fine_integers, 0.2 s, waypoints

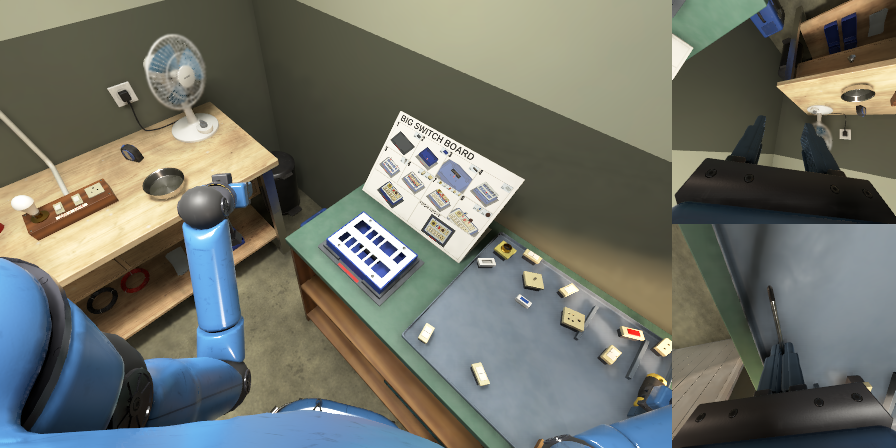R 302 -641 21, 6 -5 -100, 60 80 0, 5. L 542 359 288, 75 23 -62, -30 95 0, 50. Base. Camera 102 17 824, 58 13 -80, 21 -98 0
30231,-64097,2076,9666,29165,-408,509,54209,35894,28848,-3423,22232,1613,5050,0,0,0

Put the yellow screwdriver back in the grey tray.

30229,-64016,2040,9688,29273,-359,2210,54245,35820,28892,-3419,22233,1622,5050,5,-15,-1
